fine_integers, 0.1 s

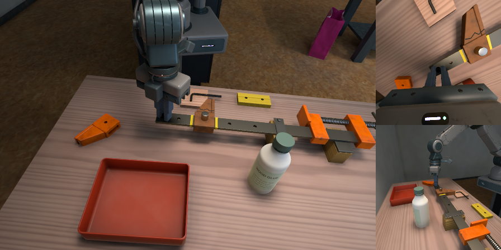R 632 -115 70, 1 0 -100, 67 74 0, 12. Camera 1030 -160 475, -65 18 -74, 20 98 5
63158,-11496,7012,11251,29276,25,1154

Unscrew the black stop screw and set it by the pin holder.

63044,-11506,6986,3018,31225,46,886
